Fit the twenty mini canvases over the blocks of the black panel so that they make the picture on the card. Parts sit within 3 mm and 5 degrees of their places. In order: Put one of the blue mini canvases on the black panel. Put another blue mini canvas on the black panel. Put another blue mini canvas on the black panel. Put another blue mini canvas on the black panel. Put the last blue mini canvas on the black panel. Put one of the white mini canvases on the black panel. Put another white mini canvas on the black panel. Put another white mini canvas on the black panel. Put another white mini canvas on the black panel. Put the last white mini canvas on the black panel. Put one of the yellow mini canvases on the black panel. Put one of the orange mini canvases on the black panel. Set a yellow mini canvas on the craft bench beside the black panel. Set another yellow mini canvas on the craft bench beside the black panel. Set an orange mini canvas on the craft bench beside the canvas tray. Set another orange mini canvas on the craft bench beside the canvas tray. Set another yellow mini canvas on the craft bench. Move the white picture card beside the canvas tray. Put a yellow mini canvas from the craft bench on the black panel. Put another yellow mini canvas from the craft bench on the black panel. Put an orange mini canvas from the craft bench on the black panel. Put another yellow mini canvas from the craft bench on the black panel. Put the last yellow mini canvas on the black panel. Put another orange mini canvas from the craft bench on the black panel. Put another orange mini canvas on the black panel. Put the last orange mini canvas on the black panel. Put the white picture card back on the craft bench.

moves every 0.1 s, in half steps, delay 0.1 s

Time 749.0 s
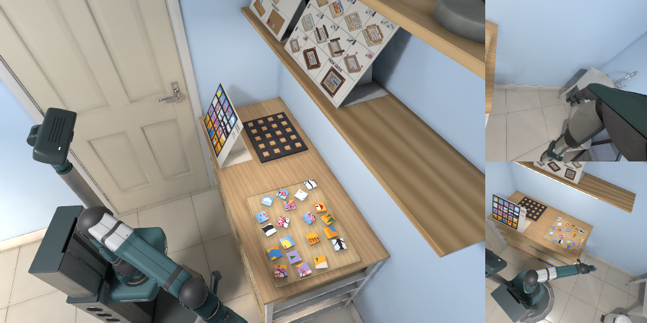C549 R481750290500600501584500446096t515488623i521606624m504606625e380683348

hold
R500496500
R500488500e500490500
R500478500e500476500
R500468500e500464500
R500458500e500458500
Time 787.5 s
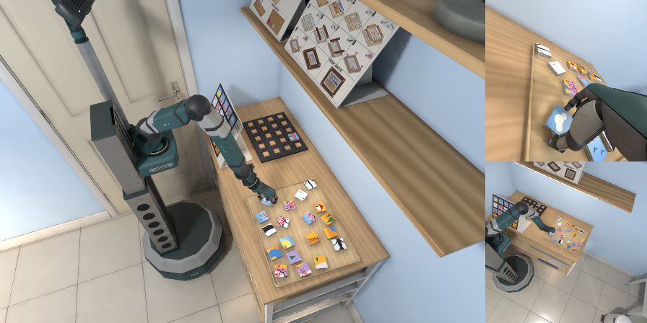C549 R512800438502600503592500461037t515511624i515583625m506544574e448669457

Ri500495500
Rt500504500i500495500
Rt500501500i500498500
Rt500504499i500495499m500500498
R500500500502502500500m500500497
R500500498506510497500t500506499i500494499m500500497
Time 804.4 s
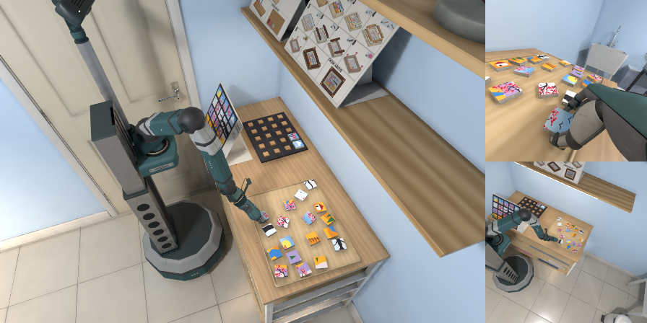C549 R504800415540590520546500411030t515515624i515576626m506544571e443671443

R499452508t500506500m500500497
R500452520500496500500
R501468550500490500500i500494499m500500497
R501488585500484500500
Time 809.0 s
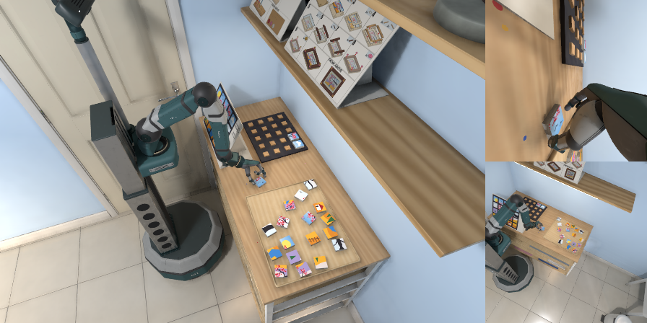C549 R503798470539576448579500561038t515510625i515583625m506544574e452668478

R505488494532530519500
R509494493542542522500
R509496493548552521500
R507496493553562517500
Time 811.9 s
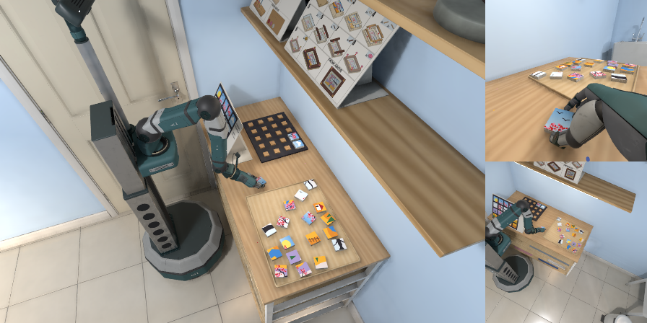C549 R503802468554574541561500420031t515516625i515580625m506544574e456677468

R502500502498498502500t500506499i500494499
R503498506495494508500m500500497
R509496513488486515500m500500497
R514494520480474522500m500500497
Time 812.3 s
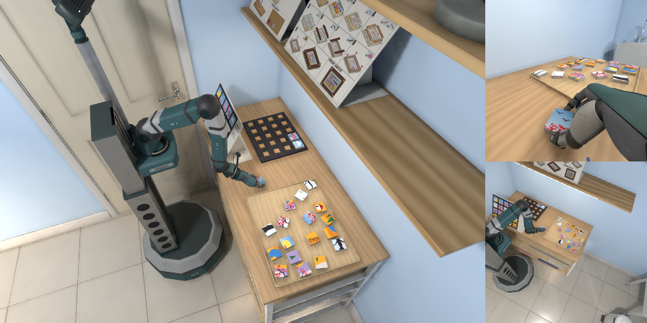C549 R503802468550577541563500422029t515517624i515578625m506544571e455676468

R517494526471464527500m500500497
R517494530467456529500
R519496532465450527500
R518496536461446524500
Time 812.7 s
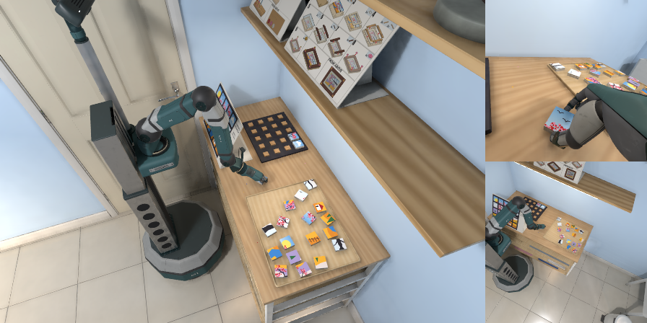C549 R506802473524591533581499442029t515517624i515578625m506544568e452669472

R518496536460440520500
R516498536458436516500
R513500533461440510500
R509500529469450505500
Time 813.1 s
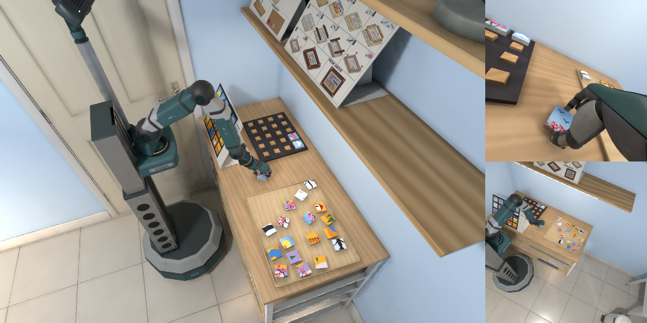C549 R508802479502600510598499481029t515517624i515578625m506544567e450666477

R506494521480466502500
R503486510490482501500
R502468504
R500444502
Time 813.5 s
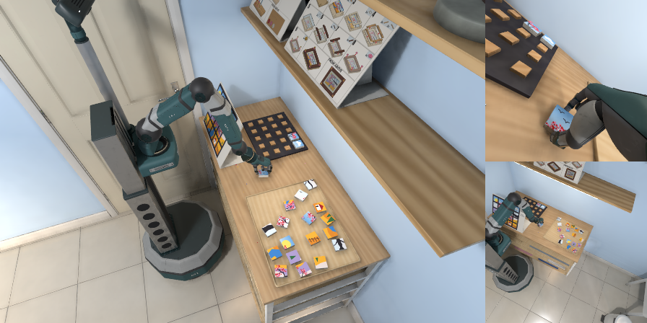C549 R509800482500600497600500502029t515517624i515578625m506544567e450665480

R509440511
R523460528502496500500
R547484555502492502500
R566496583504488502500
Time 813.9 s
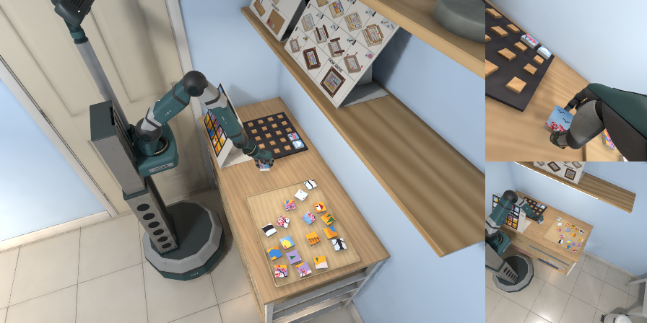C549 R512790486500600497600500504029t515517624i515578625m506544567e444659482

R574498606506488503500
R570498620506488503500
R561500629508486503500
R553500634506486501500
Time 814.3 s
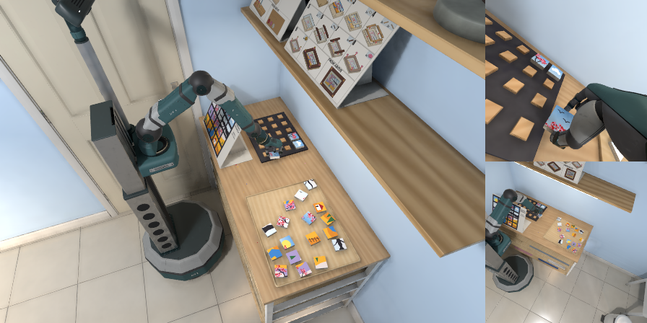C549 R527790507498600501599502513029t515517624i515578625m506544567e448664491

R544500637508488501500
R538500639508488503500
R532500640506488503500
R530500642506488503500
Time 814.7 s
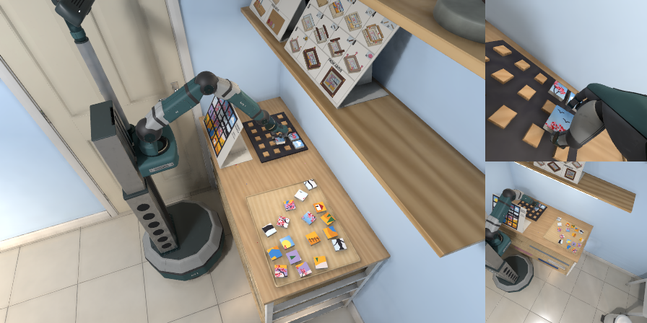C549 R536790535495600505597504522029t515517624i515578625m506544567e452672502

R530500640506490501500
R532502640508492503500
R533506628506494503500
R531516610506494501500
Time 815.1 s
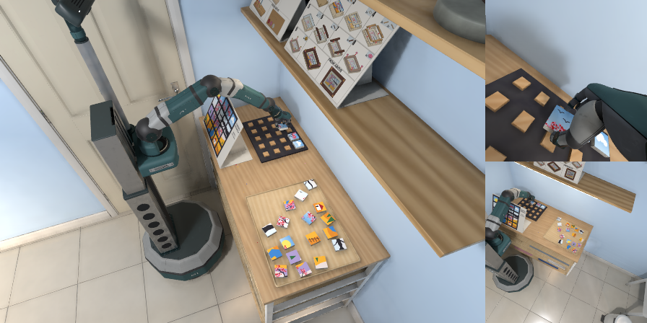C549 R542790563492599508596506529029t515517624i515578625m506544567e453685515

R524520577
R512520539
R505514515502500500500
R502506504
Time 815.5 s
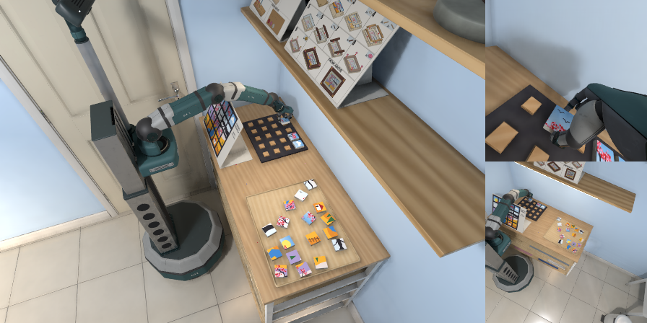C549 R546794577491599510595505531029t515517624i515578625m506544567e455700521

hold
hold
hold
R500504502
R500508504
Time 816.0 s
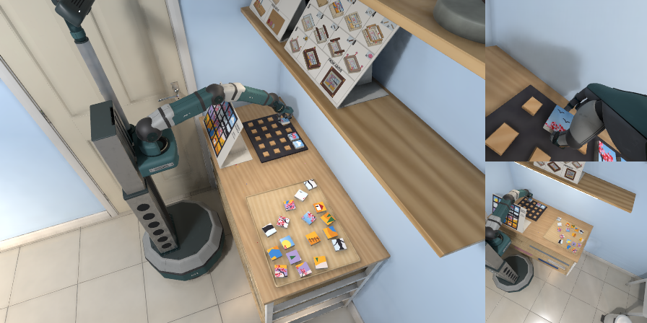C549 R546794577491599510595505531029t515517624i515578625m506544567e455701522

R500512504
R500512500
R500510498500500498500
R498506496502500496500
